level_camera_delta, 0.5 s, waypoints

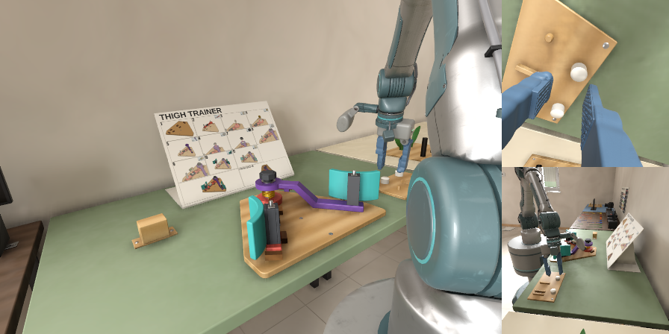R 389 257 765, 7 97 24, -74 -11 67, 41. Base. Camera 321, -2 29 96, 100 7 0

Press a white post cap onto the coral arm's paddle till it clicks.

R500507500500501499500 B500500500
